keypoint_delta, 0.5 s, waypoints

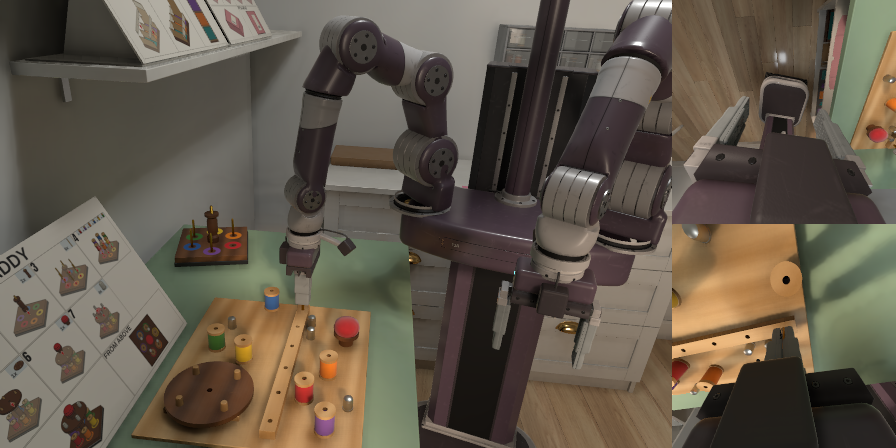R -45 543 855, 0 100 0, 15 0 99, 5. L 298 422 558, 0 100 0, -93 0 36, 94. Base. Camera 1377, 2 41 91, 100 -4 0

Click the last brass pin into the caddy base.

R499478500501500505500500496 L500500500500500500500500500
